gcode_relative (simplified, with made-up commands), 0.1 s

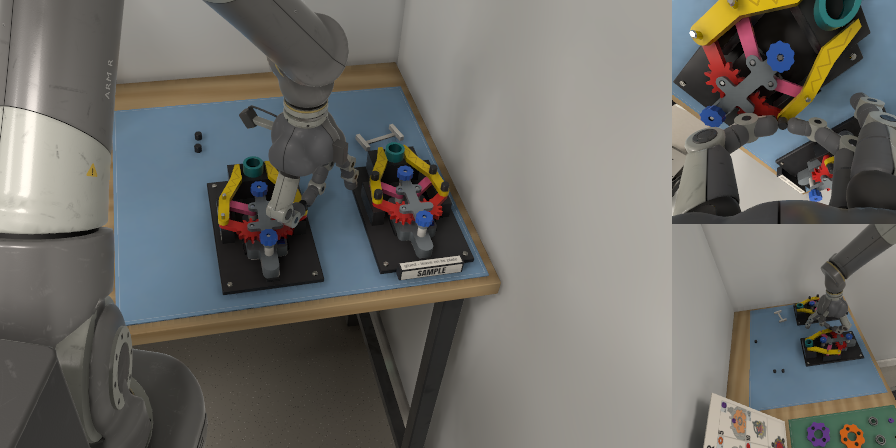R 551 -138 858, 0 0 -100, 93 -37 0, 10, tips 0 -19 156, 30 95 176, 0 14 158, -30 96 176. Base. Camera -263 -258 1658, 70 6 -71, 14 -99 5

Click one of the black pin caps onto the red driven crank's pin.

G91 G1 X0.0 Y0.0 Z0.0 A0.0 B0.0 C0.0 S23.2
M100 (thumb) 0.0 -3.8 2.1
M100 (index) 0.0 13.0 -7.0
M100 (middle) 0.0 4.2 0.3
M100 (ring) 0.0 12.9 -6.9
